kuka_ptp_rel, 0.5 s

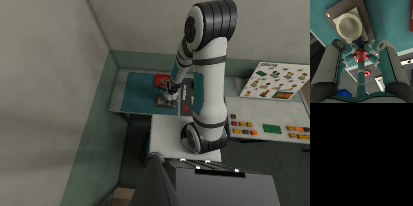R joints -18 37 136 -1 6 97, 374 100 843, 0 0 -100, 20 -98 0, 33, tips 0 -25 146, 23 -8 146, 15 20 146, -15 19 146, -23 -8 146. Torso joints 768. Base. Camera -1 192 1689, 37 2 -93, 7 -100 0

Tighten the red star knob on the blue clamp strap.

PTP_REL {A1 0.07, A2 0.05, A3 -0.05, A4 1.26, A5 0.10, A6 56.18}
GRIP(18.4)
